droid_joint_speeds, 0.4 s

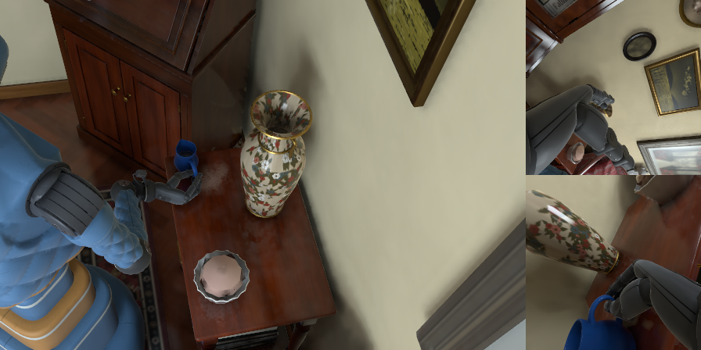R joints 14 14 -56 72 122 85 34, 484 -238 55, 99 -10 -6, -12 -94 -32, 4, tips 17 34 124, 24 54 126, 6 54 125, -13 49 120. L joints 65 35 -22 122 -86 60 -67, 401 52 682, -31 -94 15, -87 34 36, 96, tips 17 13 122, 29 -106 123, 6 -107 125, -18 -107 121. Torso joints 442. Camera -323 -804 1609, 50 22 -84, 53 -84 10

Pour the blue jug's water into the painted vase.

[0.00, 0.00, 0.00, 0.00, 0.00, 0.00, 0.00, 0.83, 0.000, -0.018, 0.000, 0.002, 0.013, -0.003, 0.000, 0.020, -0.001, -0.003, 0.022, 0.002, 0.00, 0.00, 0.00, 0.00, 0.00, 0.00, 0.00, 0.00, 0.000, 0.000, 0.000, 0.000, 0.000, 0.000, 0.000, 0.000, 0.000, 0.000, 0.000, 0.000, 0.000]
